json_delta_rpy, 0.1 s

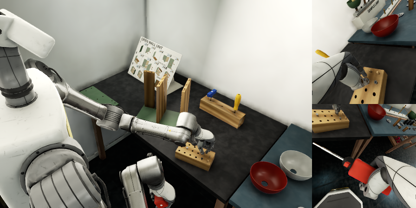R 372 -87 827, -30 25 -92, 76 -52 -39, 0, tips 17 40 129, 24 57 132, 6 49 130, -11 56 129. L 706 21 824, 0 0 -100, -97 24 0, 0, tips 17 -41 134, 17 -61 135, 7 -47 74, -10 -45 66. Base. Camera 96 -550 1736, 40 68 -61, 87 -50 0

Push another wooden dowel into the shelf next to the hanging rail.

{"left": {"position": {"x": -0.5, "y": 3.0, "z": 13.1}}}
